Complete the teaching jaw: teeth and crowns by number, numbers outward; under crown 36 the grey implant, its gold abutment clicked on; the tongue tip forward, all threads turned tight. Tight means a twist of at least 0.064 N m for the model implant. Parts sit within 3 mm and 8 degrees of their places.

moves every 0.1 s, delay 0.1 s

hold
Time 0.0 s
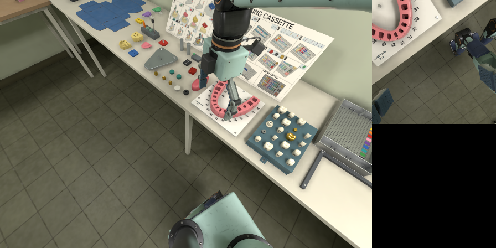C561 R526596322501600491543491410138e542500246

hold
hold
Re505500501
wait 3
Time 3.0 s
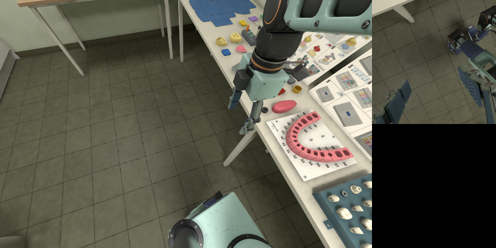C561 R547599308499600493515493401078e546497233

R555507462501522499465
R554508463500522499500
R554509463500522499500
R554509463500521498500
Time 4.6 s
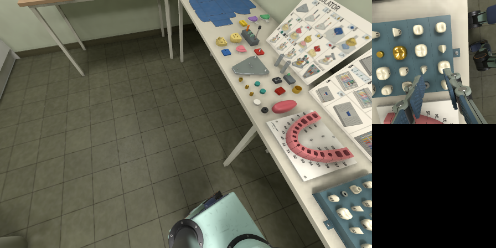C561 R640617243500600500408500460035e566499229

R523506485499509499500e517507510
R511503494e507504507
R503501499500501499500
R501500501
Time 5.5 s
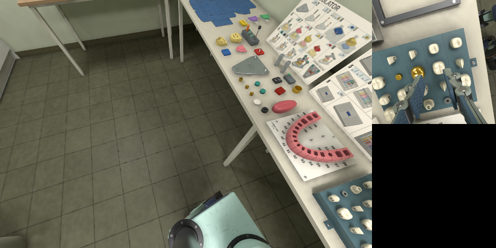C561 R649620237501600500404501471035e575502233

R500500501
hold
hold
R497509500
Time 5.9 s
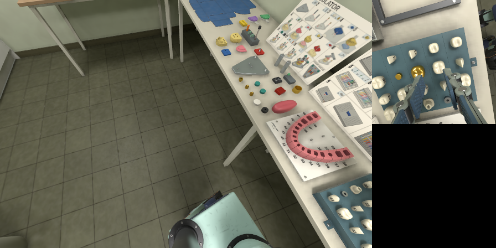C561 R649620237501600500404501471035e575502233

R494519500
R494524500499501501500
R495523500
R497522500
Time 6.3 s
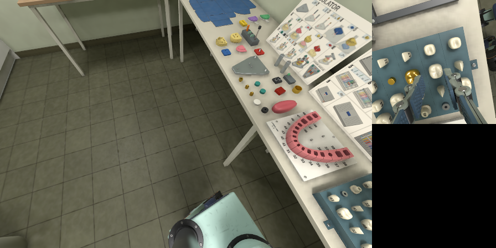C561 R647628237500600499404500472035e577503234

R499520500
R500518500
R500515500
R500510500
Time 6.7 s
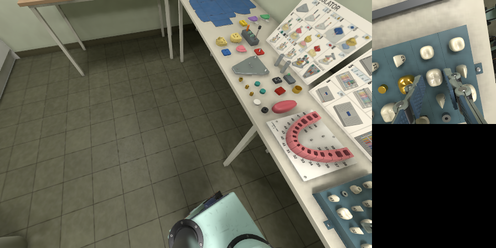C561 R646636237500600499404500472035e581506237

R500505500501500500487
hold
hold
R500500500
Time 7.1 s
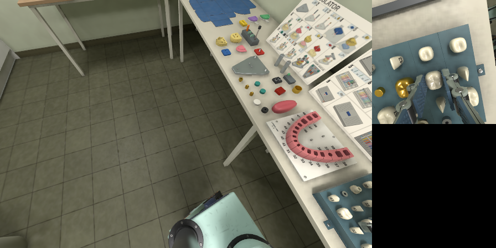C561 R647638237500600500404500472028e583507237

hold
hold
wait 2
R500491500
R500480500
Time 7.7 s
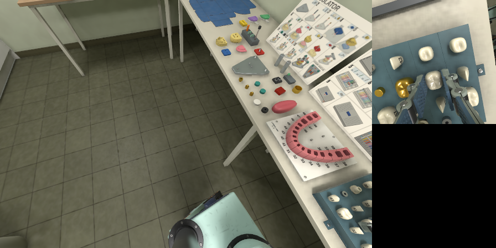C561 R646638237500600500404500472027e583507237

R500468500
R500462501499499500500
R500462504499493500500
R500468511500485500500
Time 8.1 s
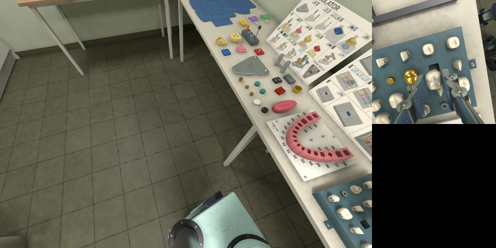C561 R647624238501600499405500470027e576503234

R500479522500471500500
R500489531500458500500
R500496536500452500500
R500499537500450500500
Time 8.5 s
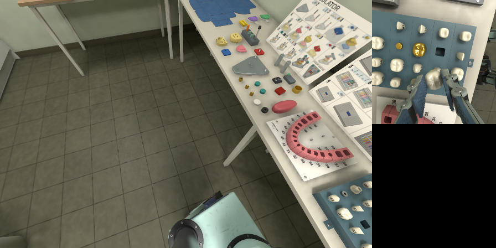C561 R647616248501600499430500429027e572501232

R500500537500449500500
R500500537501449500500
R500501537501450501500
R500501537501449500500
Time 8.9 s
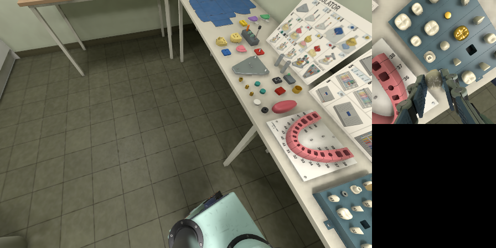C561 R646616264501600500498500400027e574502235

R500501538500448500500
R500500537500449500500
R500500537501449500500
R500500536501450500500
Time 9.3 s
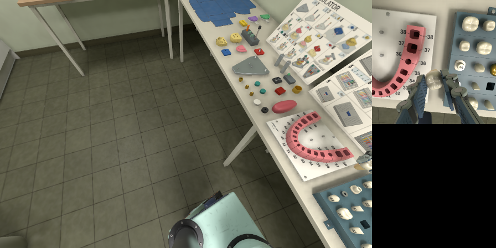C561 R647616280500600500568500427027e579505239

R500500537501449500500
R500500538500449500500
R500500537500449500500
R500500537501449500500
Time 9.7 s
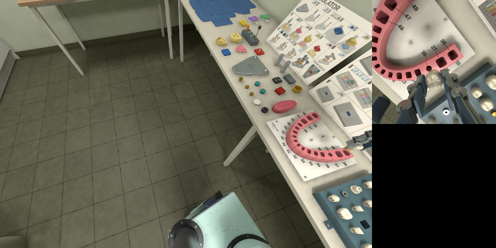C561 R646616297499600500600501495027e585510243

R501500536501449500500
R500500537501449499500
R500501538501449499500
R500500538501449500500
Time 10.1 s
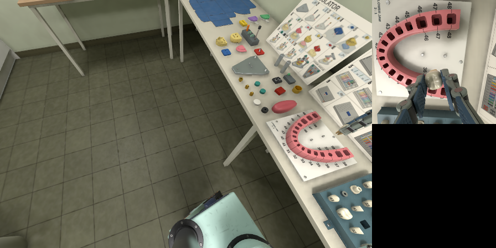C561 R646616312499600499576501565027e592516249

R500501537500449500500
R500502537501449500500
R500504536501450499500
R501506533501453499500
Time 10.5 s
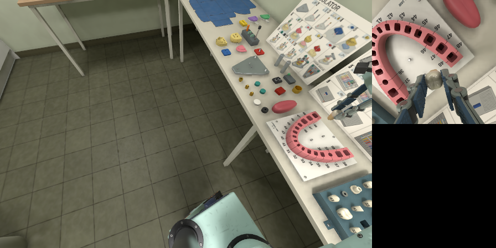C561 R647617328499600499510501599027e599526256

R500508525500465500500
R500509516500479500500
R500505507501490499500
hold
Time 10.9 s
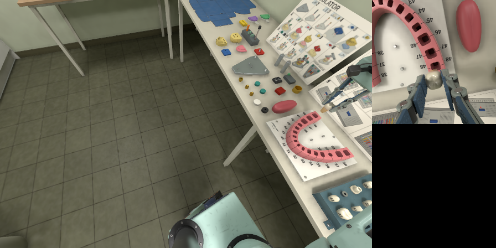C561 R647620338500600499465501594027e602536264

R500499500
hold
R500503500
R500512500
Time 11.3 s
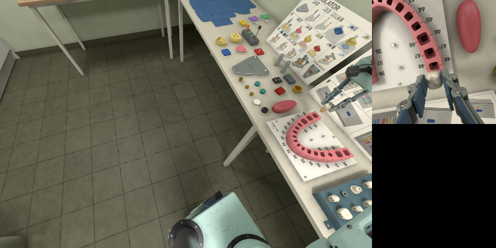C561 R647620338501600499464501593027e602536264

R500523500
R500528501
R500525500
R500520500
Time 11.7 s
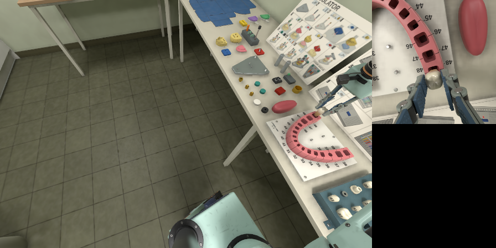C561 R647630338501600499465501593027e604538264

R500514500
R500510500
R500506500
R501503500
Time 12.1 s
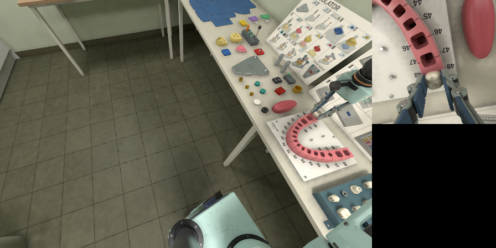C561 R646635338501600499464501593027e605540265

hold
hold
R500500500
hold
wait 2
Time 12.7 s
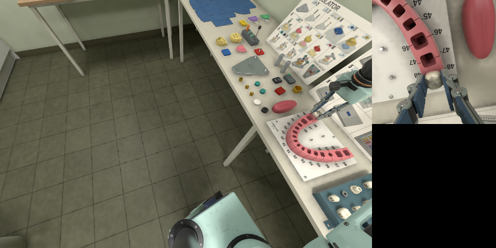C561 R646635338501600499465501593027e605540265

R500500500500500500510
R500500500500500500508
hold
hold
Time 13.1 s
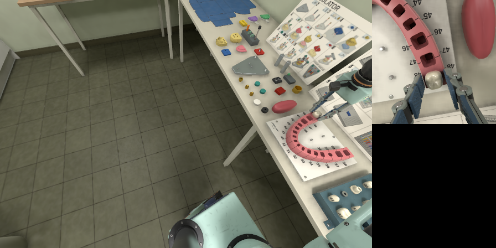C561 R646635338501600499465501593036e605540265

R500498500
R500492500
R501485500
R500477500
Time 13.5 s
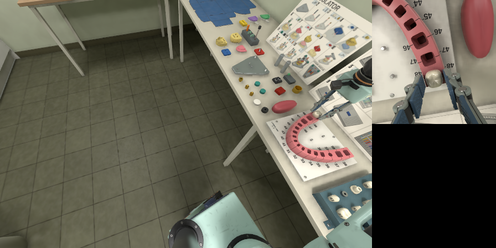C561 R646633338501600499465501593036e605540265

R501474497500501500504
R503479491500505500500
R506488478500512500500
R510494461500522500500
